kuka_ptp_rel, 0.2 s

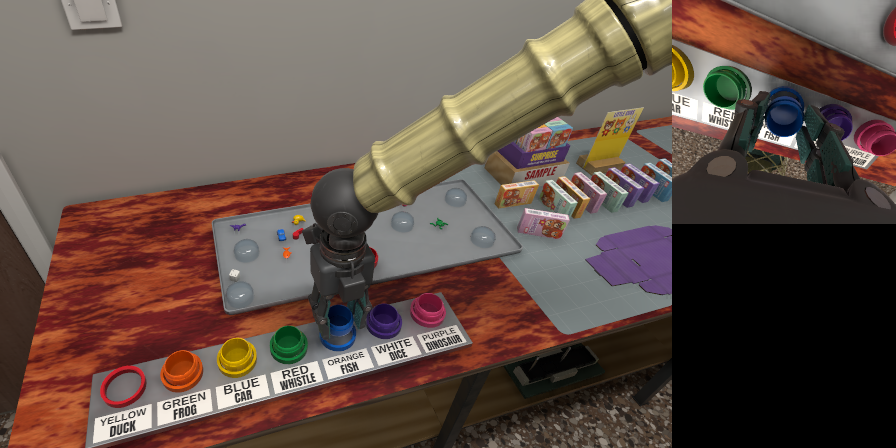R joints 135 16 38 115 -54 -47 64, 636 -29 71, 0 -1 -100, 0 -100 1, 47. Torso joints 507. Camera 238 147 647, 70 -29 -66, -35 -94 3

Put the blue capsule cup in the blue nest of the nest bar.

PTP_REL {A1 -0.53, A2 -0.50, A3 -0.42, A4 -0.05, A5 -0.34, A6 0.81, A7 0.28}
GRIP(43.8)
